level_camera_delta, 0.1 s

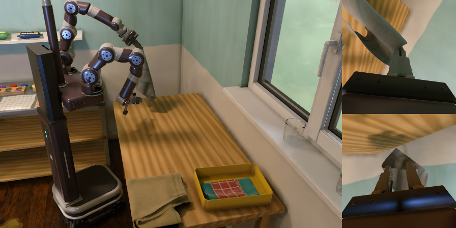R -211 916 1832, 31 44 84, -94 1 34, 33. L -196 610 1996, 65 74 20, 62 -66 43, 3. Base. Camera 1074, 1 49 87, 100 -1 0

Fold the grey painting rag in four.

R505501503502503500500 L508502502493487498502 B500500500
